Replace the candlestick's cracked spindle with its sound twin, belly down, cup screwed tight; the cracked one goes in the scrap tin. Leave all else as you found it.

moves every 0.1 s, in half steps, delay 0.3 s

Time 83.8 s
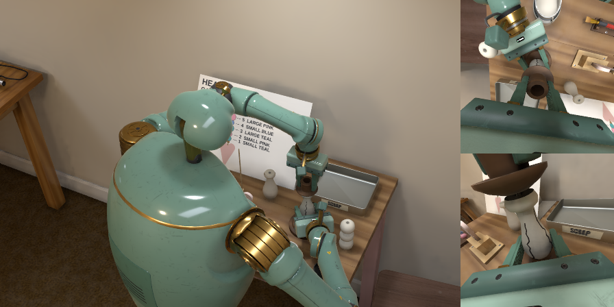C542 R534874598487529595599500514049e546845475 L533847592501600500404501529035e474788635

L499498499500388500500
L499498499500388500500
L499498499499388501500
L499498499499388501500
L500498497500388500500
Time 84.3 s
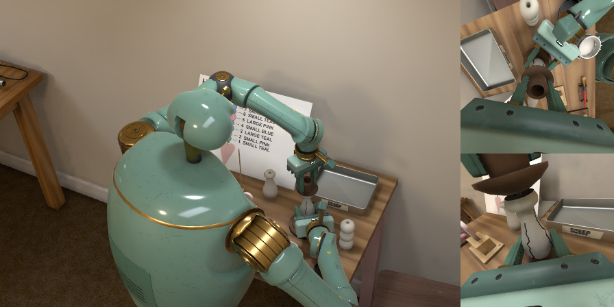C542 R534874598487529595599500514049e546845475 L533847592501600500427501431035e475779634

L500496497500388500500
L501496499500390500500
L500494500500388500500
L500494500500388500500
L500492500499388499500
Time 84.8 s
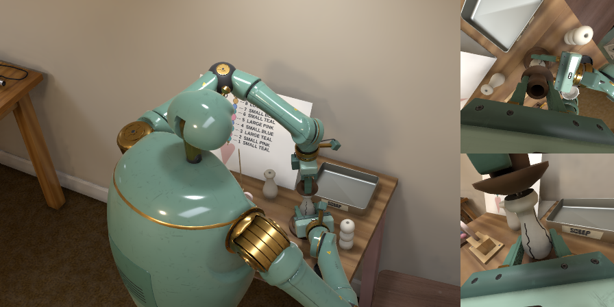C542 R534874598487529595599500514049e546845475 L533847592500600500522500402035e476769630

L501494501499388499500
L501496501500390500500
L500496500500390500500
L500496500500400500500
L500498500500440500500
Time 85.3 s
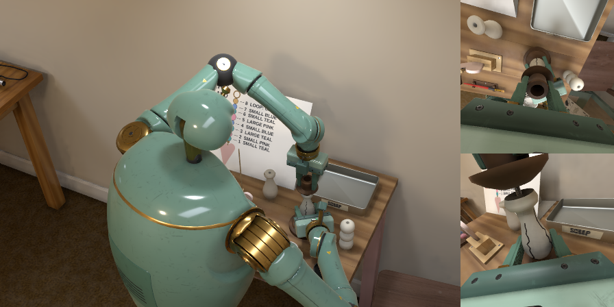C542 R534874598487529595599500514049e546845475 L533846592500600500596500471035e477758625

hold
hold
L499494501
L499474501501500499500
L496450507
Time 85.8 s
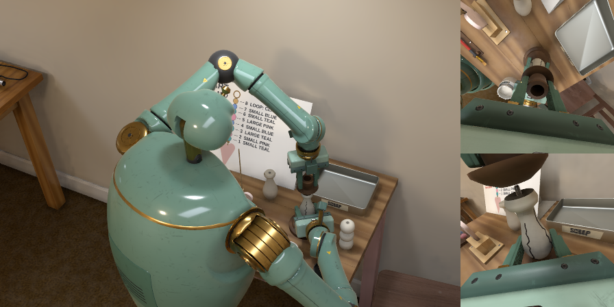C542 R534874598487529595599500514049e546845475 L533846592499600500598501518035e478754621

L485438533507504496500
R501498499 L473438560511508491500
R501476499 L465444577514510488500
R501446499 L462450583515510490500
R501426499 L462452583518510490500
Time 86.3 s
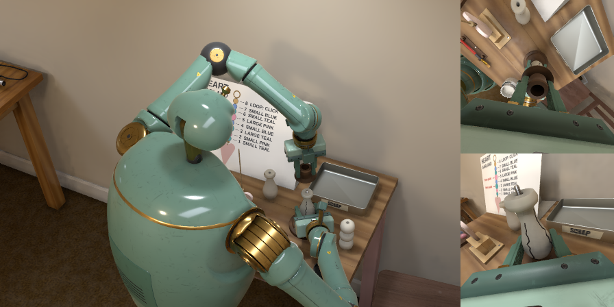C542 R534874598487529595599500514049e546845475 L530833599504600505599495515035e470745624

R500418500 L462454586518510490500
R499416499e517486502 L462454586517510488500
R499414499e521482507 L462454586517510488500
R500414500 L462452586517510488500e417498534
R503418503499500501500 L462452583517510488500e415518543
